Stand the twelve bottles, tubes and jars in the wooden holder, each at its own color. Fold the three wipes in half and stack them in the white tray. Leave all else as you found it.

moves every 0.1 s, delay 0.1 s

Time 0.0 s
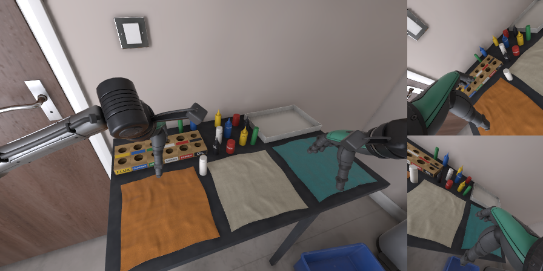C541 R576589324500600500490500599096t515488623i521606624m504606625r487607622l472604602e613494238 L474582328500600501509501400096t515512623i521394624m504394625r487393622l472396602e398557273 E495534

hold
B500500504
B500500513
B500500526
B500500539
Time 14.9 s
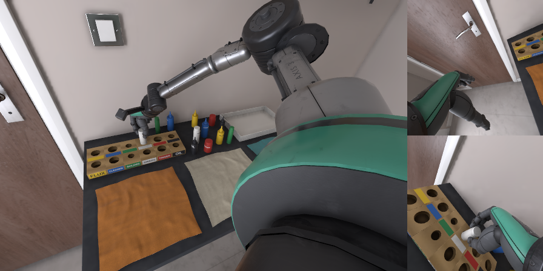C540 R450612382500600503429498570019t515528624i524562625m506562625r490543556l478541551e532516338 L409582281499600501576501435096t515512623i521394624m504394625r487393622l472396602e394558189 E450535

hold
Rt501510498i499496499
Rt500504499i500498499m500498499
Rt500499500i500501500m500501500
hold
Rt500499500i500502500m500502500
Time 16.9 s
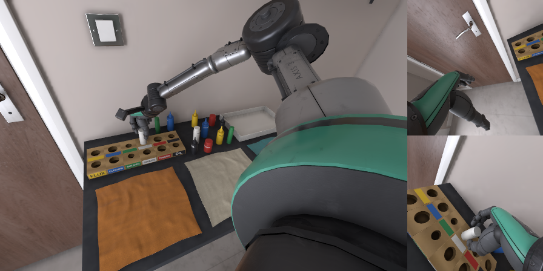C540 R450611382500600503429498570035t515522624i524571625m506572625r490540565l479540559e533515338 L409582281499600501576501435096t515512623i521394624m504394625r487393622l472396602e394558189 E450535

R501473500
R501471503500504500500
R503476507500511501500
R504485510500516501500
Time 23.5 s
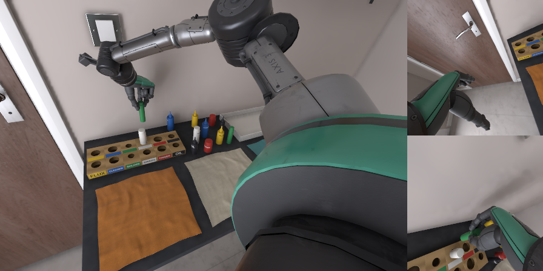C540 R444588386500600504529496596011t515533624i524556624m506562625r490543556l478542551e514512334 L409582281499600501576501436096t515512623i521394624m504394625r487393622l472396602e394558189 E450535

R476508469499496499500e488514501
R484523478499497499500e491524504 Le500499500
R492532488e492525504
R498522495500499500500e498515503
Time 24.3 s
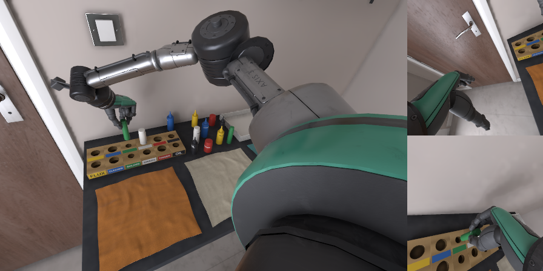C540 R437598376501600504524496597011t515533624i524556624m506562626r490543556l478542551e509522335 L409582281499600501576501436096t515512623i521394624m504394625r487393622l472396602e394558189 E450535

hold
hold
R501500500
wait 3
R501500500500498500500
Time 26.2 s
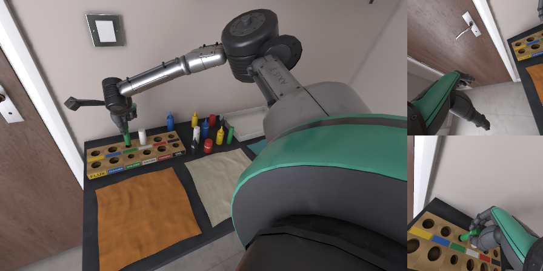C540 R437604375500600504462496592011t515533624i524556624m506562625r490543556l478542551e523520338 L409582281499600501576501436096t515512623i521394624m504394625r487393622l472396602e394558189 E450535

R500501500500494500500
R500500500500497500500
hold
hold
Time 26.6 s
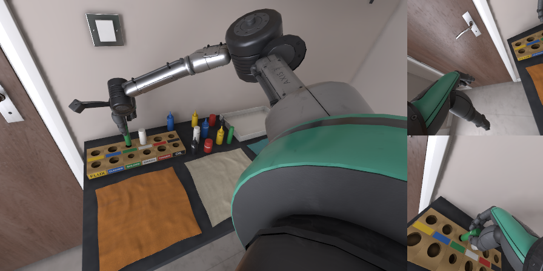C540 R437604375499600504457496590011t515533624i523557625m506562625r490543556l478542551e524520338 L409582281499600501576501435096t515512623i521394624m504394625r487393622l472396602e394558189 E450535

hold
R500500500500500501500
R499501500498500502500
R499502500
R500502500499500501500
R500503500
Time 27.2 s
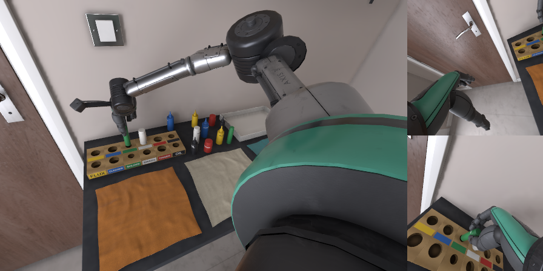C540 R436605375498600502457497590011t515533624i523557625m506562625r490543556l478542551e525521339 L409582281499600501576501435096t515512623i521394624m504394625r487393622l472396602e394558189 E450535

R500503500
R500504500
R500504500
R501505500
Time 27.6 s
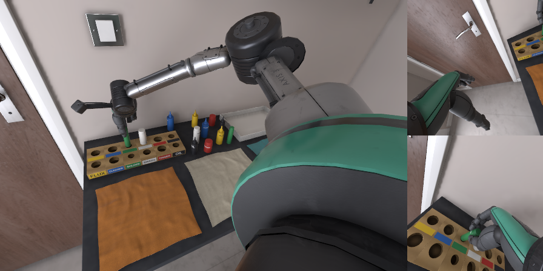C540 R436607375497600502457497590011t515533624i523557625m506562625r490543556l478542551e524522339 L409582281499600501576501435096t515512623i521394624m504394625r487393622l472396602e394558189 E450535

R501505500
R500505500
R500505500
R500505500
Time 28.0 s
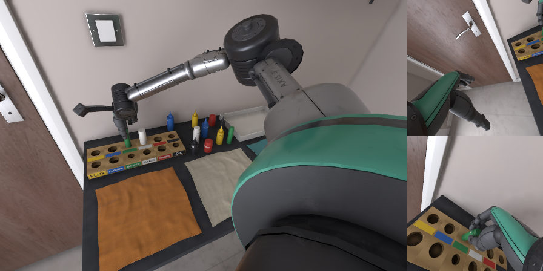C540 R436609376497600502457497590011t515533624i523557625m506562625r490543556l478542551e524523339 L409582281499600501576501435096t515512623i521394624m504394625r487393622l472396602e394558189 E450535

R500506500
R500506499
R500505499
R500499500
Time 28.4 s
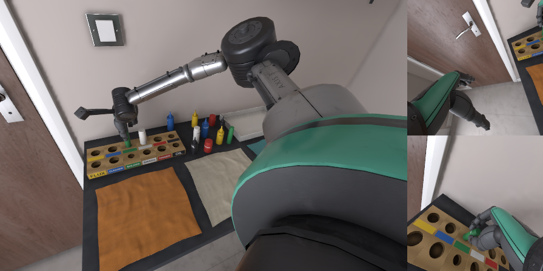C540 R436611376497600502457496590011t515533624i523557625m506562625r490543556l478542551e523524339 L409582281499600501576501435096t515512623i521394624m504394625r487393622l472396602e394558189 E450535

R501499500
hold
hold
hold
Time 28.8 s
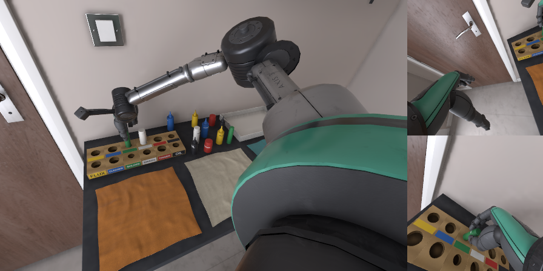C540 R436611376497600502457497590011t515533624i523557625m506562625r490543556l478542551e523523339 L409582281499600501576501435096t515512623i521394624m504394625r487393622l472396602e394558189 E450535

hold
Rt500508498m500494498
Rt500503499i500499500m500498499
Rt500499500i500501500m500501500
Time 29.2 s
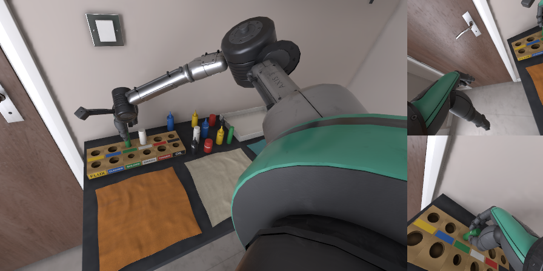C540 R436611376497600502457497590012t515533624i523557625m507563625r490543556l478542551e523523339 L409582281499600501576501435096t515512623i521394624m504394625r487393622l472396602e394558189 E450535

Rt500499500i500502500m500501500
Rt500498500m500502500
Rt500498500i500503500m500502500
Rt500494500i500507500m500506500r500499501l500499501
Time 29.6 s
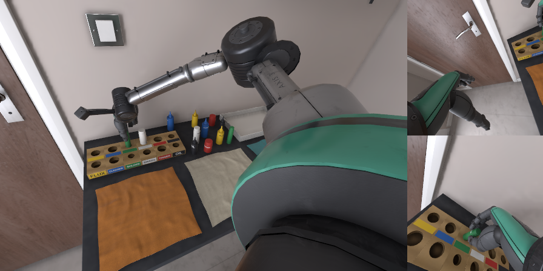C540 R436611376497600502457497590018t515530624i523560625m507565625r490543556l478542551e523523339 L409582281499600501576501435096t515512623i521394624m504394625r487393622l472396602e394558189 E450535

Rt500490500i500512500m500509500r500499502
Rt500492500i500511501m500506500r500498506l500499504
Rr500499504l501497505
Ri500503500r500499507l501498506
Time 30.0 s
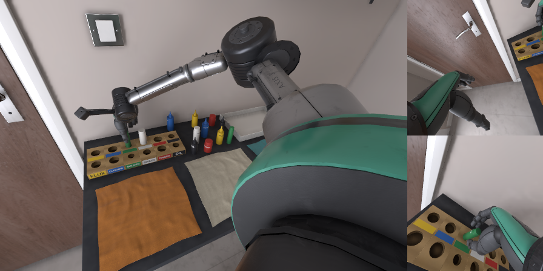C540 R436611376497600502457497590035t515522624i523571626m507572625r490541561l478540554e523523339 L409582281499600501576501435096t515512623i521394624m504394625r487393622l472396602e394558189 E450535

Rr500499505
Rr500499503l500501503
Rr500500502l500500502
Rr500500501
hold
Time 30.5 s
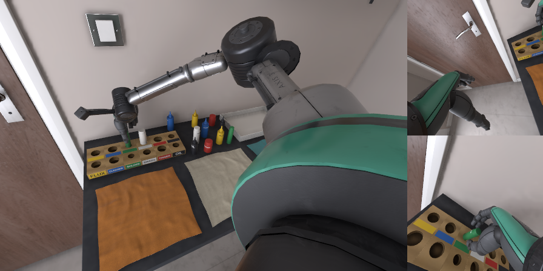C540 R436611376497600502457497590036t515521624i523572625m507572625r490540566l479539560e523523339 L409582281499600501576501435096t515512623i521394624m504394625r487393622l472396602e394558189 E450535

hold
R500496500t500498500i500502500m500502500
R500491500
R500482500
R501475499
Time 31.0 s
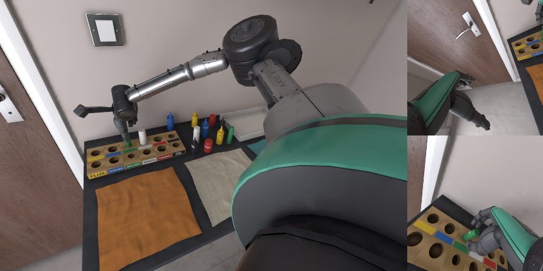C540 R436607375497600502457497590040t515520624i523574625m507574625r490540566l479539560e524522339 L409582281499600501576501435096t515512623i521394624m504394625r487393622l472396602e394558189 E450535

R506468500
R514467500
R526476500499500499500e528486498
R536488500e535488497
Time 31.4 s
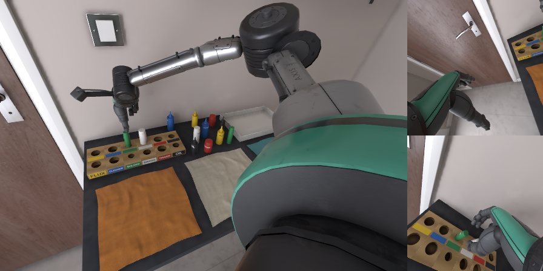C540 R444595376498600502457497590040t515520624i523574625m507574625r490540566l479539560e533516338 L409582281499600501576501435096t515512623i521394624m504394625r487393622l472396602e394558189 E450535

R541495499499500499500e539498498
R542497499498500498500
R542496499
R541497499
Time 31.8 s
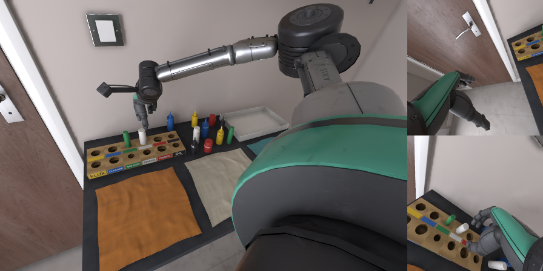C540 R459593375499600501456499590040t515520624i523574625m507574625r490540566l479539560e551517337 L409582281499600501576501435096t515512623i521394624m504394625r487393622l472396602e394558189 E450535

R536497499499500499500
R529498499
R520499499499500499500
R512499499
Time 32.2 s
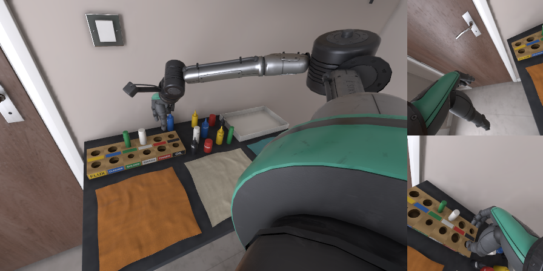C540 R472592375499600500456500590040t515520624i523574625m507574625r490540566l479539560e565524334 L409582281499600501576501435096t515512623i521394624m504394625r487393622l472396602e394558189 E450535

R505499500
R502500500
hold
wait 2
R503497505501501500500
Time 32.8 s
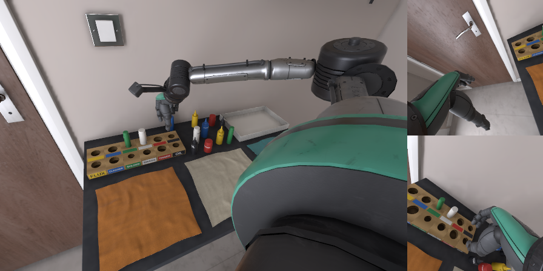C540 R474592375500600500457500590040t515520624i523574625m507574625r490540566l479539560e566525333 L409582281499600501576501435096t515512623i521394624m504394625r487393622l472396602e394558189 E450535

R511492515502502500500
R522485528504503500500
R534481539505505500500
R544481545505506500500
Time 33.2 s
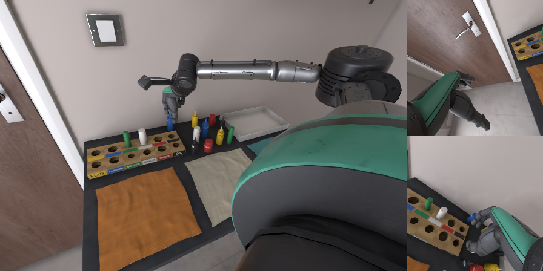C539 R482587386500600505461496592040t515520624i523574625m507574625r490540566l479539560e572530331 L409582281499600501576501435096t515512623i521394624m504394625r487393622l472396602e394558189 E450535

R551486545504507499500
R552495539502506499500e517542486
R547505531500504499500e509548488
R536514522497501500500e500550490
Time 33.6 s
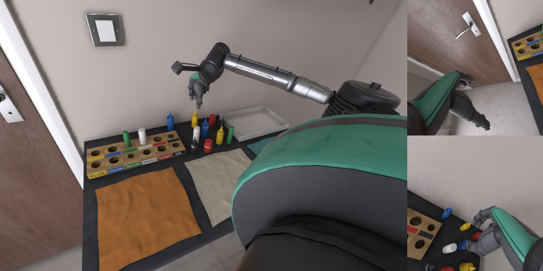C540 R503584402500600507468493595040t515520624i523574625m507574625r490540566l479539560e579547325 L409582281499600501576501435096t515512623i521394624m504394625r487393622l472396602e394558189 E450535

R525520515496499500500e493543493
R513522508495498500500e489537495
R505518504496497500500e488528497
R500512501497497500500e490519498
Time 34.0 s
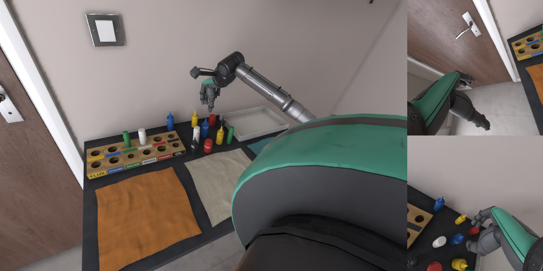C540 R510592407500600501466499594040t515520624i523574625m507574625r490540566l479539560e575563323 L409582281499600501576501436096t515512623i521394624m504394625r487393622l472396602e394558189 E450535

R499506500e495509499
Re498503500
hold
hold
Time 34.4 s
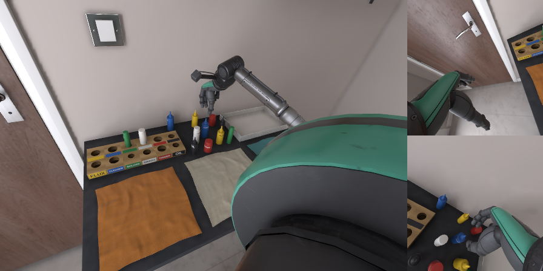C540 R510594407500600499464500593040t515520624i523574625m507574625r490540566l479539560e574566323 L409582281499600501576501435096t515512623i521394624m504394625r487393622l472396602e394558189 E450535

R501503500
R501509500
R501517499
R500523499
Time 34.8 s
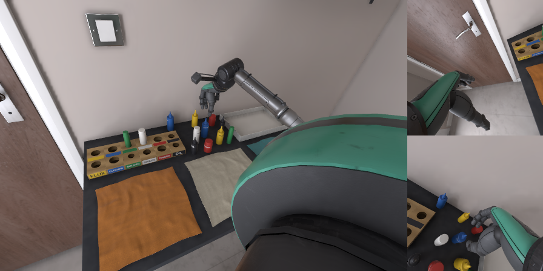C540 R510599406500600499464500593040t515520624i523574625m507574625r490540566l479539560e574567322 L409582281499600501576501435096t515512623i521394624m504394625r487393622l472396602e394558189 E450535

R500526500
R501526500
R501526500
R500525499
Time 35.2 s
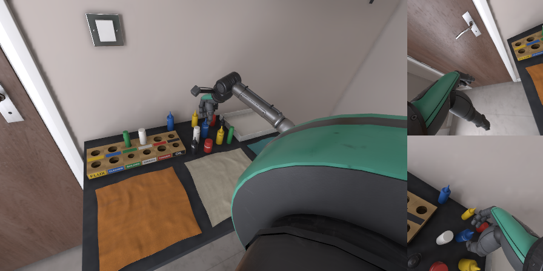C540 R510610407500600499464501593040t515520624i523574625m507574625r490540566l479539560e573571320 L409582281499600501576501435096t515512623i521394624m504394625r487393622l472396602e394558189 E450535

R500519500
R500513500
R500506500
hold
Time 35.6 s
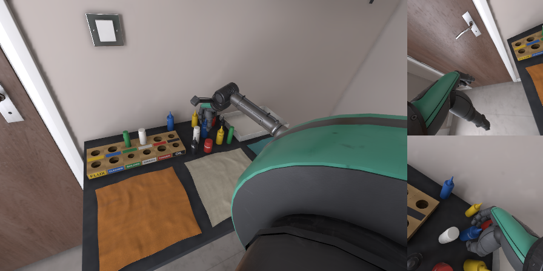C540 R510615407500600499464500593040t515520624i523574625m507574625r490540566l479539560e573573319 L409582281499600501576501435096t515512623i521394624m504394625r487393622l472396602e394558189 E450535

hold
Rt500506500i500496500m500495500
hold
Ri500496500m500495500
Rt500505500i500496500m500495500
